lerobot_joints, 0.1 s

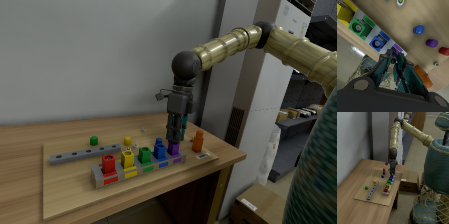R joints 116 23 69 124 -75 -69 -105, 523 60 109, 0 0 -100, 32 -95 0, 15. Torso joints 503. Camera 162 448 355, 69 -65 -30, -65 -75 13
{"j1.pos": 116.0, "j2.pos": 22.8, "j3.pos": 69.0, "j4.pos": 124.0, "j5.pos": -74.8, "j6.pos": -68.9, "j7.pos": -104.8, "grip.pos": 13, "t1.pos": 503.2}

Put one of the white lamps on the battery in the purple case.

{"j1.pos": 115.7, "j2.pos": 22.7, "j3.pos": 68.6, "j4.pos": 124.0, "j5.pos": -75.2, "j6.pos": -68.5, "j7.pos": -104.6, "grip.pos": 7, "t1.pos": 503.1}
